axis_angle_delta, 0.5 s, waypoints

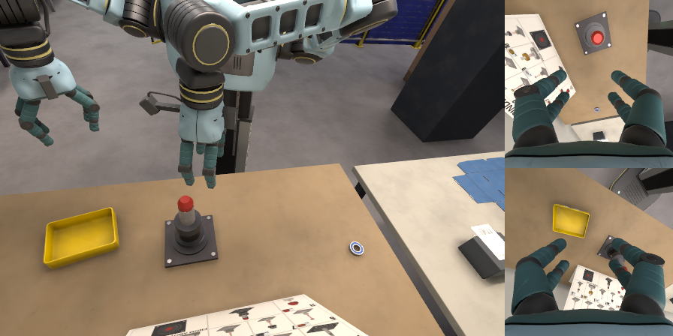R 458 -227 1196, 0 0 -100, -72 69 0, 62, tips 19 -39 131, 19 40 131, -19 40 131, -19 -40 131. L 504 58 1205, 0 1 -100, -100 -3 0, 61, tips 19 38 131, 19 -39 131, -19 -39 131, -19 39 131. Base. Camera 814 144 1544, -69 0 -73, -12 99 11

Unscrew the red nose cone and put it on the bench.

right position: -3.2 1.4 -10.9; rotation: 0.02 0.00 1.00 27.3; gripper: 6.0; thumb: 0.0 0.0 0.0; index: 0.0 -0.1 0.0; middle: 0.0 -0.1 0.0; ring: 0.0 0.1 0.0
left position: -2.2 -5.6 -10.5; rotation: -0.01 0.01 -1.00 52.7; gripper: 6.0; thumb: 0.0 -0.1 0.0; index: 0.0 0.1 0.0; middle: 0.0 0.1 0.0; ring: 0.0 -0.1 0.0
base: 0.0 0.0 0.0
